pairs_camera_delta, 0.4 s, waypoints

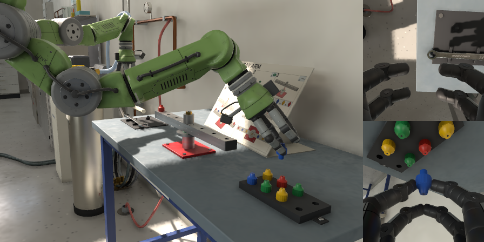R 234 48 697, 61 79 1, 27 -22 94, 15, tips 19 -15 145, 18 16 145, -18 5 141, -18 -5 141. L -245 -168 1423, -1 97 23, 50 20 -84, 35, tips 19 25 130, 18 -25 131, -18 -25 130, -18 25 130. Base. Camera 328, 1 -97 -23

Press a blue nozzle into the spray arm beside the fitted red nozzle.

R: position x=-64 y=-46 z=+90 rotation rx=-0.1 ry=+0.4 rz=+0.2 grip=-15 thumb thumb_x=-1 thumb_y=+31 thumb_z=-19 index index_x=+0 index_y=-44 index_z=-30 middle middle_x=+0 middle_y=-31 middle_z=-23 ring ring_x=+0 ring_y=+32 ring_z=-23 | L: position x=+0 y=+0 z=+0 rotation rx=-0.1 ry=+0.0 rz=-0.1 grip=-1 thumb thumb_x=+0 thumb_y=+1 thumb_z=+1 index index_x=+0 index_y=+0 index_z=+0 middle middle_x=+0 middle_y=+0 middle_z=+0 ring ring_x=+0 ring_y=-1 ring_z=+0 | base forward=+0 left=+0 turn_left=+0.0
